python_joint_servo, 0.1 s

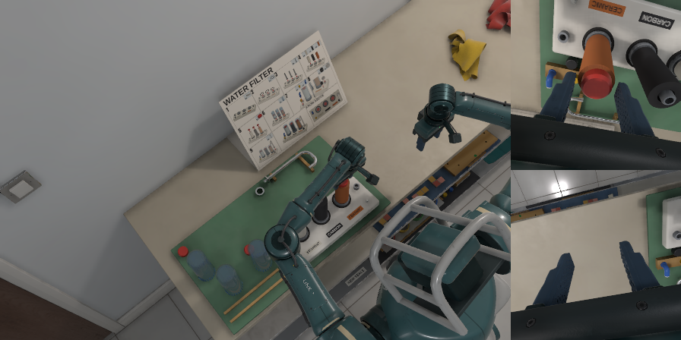R joints 103 78 -82 116 102 -107 40, 361 -360 1063, 0 0 -100, 0 100 0, 54. L joints 96 -5 -86 75 87 -94 80, 452 -109 1007, 13 0 -99, 0 100 0, 47. Torso joints 381. Base. Camera -39 374 2393, 44 -20 -88, -62 -78 -13
right.servo_j([1.797, 1.365, -1.427, 2.031, 1.777, -1.873, 0.699])
right.gripper.move(0.054)
left.servo_j([1.667, -0.088, -1.500, 1.307, 1.521, -1.632, 1.393])
left.gripper.move(0.047)
torso.move(0.381)
base.move(0.000, 0.000, 0.000)

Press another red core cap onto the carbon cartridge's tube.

right.servo_j([1.798, 1.365, -1.426, 2.031, 1.778, -1.875, 0.700])
left.servo_j([1.710, -0.063, -1.492, 1.313, 1.568, -1.650, 1.390])
